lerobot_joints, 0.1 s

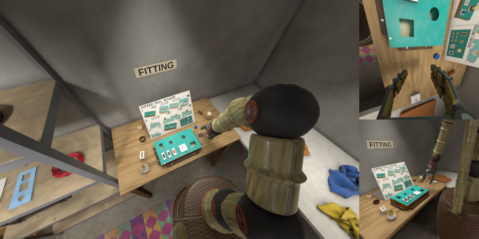R joints 7 -5 44 118 -2 -1 63, 494 -55 111, 41 -5 -91, 85 38 36, 70. Torso joints 262. Base. Camera 46 185 908, 59 -5 -80, -8 -100 0
{"j1.pos": 6.9, "j2.pos": -5.1, "j3.pos": 43.6, "j4.pos": 118.4, "j5.pos": -2.4, "j6.pos": -1.3, "j7.pos": 63.5, "grip.pos": 53, "t1.pos": 261.9, "forward.pos": 0.0, "left.pos": 0.0, "turn_left.pos": 0.0}

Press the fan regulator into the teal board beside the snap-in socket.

{"j1.pos": 12.7, "j2.pos": -6.1, "j3.pos": 48.3, "j4.pos": 115.6, "j5.pos": 0.3, "j6.pos": -8.9, "j7.pos": 54.8, "grip.pos": 53, "t1.pos": 261.9, "forward.pos": 0.0, "left.pos": 0.0, "turn_left.pos": 0.0}
